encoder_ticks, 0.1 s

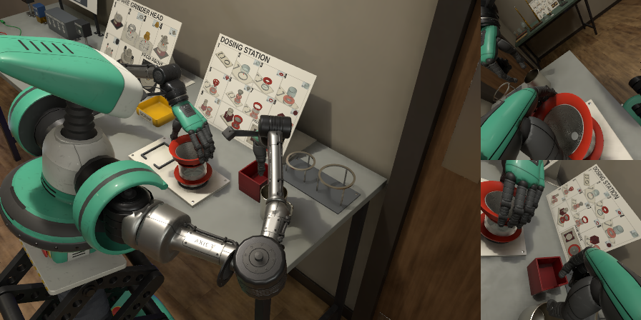R joints 95 70 -66 120 100 -69 -7, 472 -169 158, -1 0 -100, 55 84 -1, 25, tips 15 19 125, 15 75 125, 6 43 74, -10 40 66, -22 39 60. L joints 90 53 -67 127 104 -67 -12, 377 35 126, -9 -4 -100, -10 99 -3, 96, tips 19 15 121, 23 -116 118, 3 -111 123, -14 -112 119, -28 -105 102. Torso joints 162. Base. Camera -152 -876 957, 48 60 -64, 78 -62 0
3124,2843,1301,3409,3187,1262,1969,25,15,19,125,15,75,125,6,43,74,-10,40,66,-22,39,60,3070,2656,1283,3488,3226,1280,1911,96,19,15,121,23,-116,118,3,-111,123,-14,-112,119,-28,-105,102,162,0,0,2048

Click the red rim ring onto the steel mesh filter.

3124,2842,1301,3409,3186,1262,1969,24,15,20,125,15,75,125,6,44,73,-10,41,66,-21,39,60,3067,2657,1281,3488,3223,1282,1909,96,15,-23,124,20,-92,125,4,-97,125,-12,-104,122,-28,-105,101,162,0,0,2048
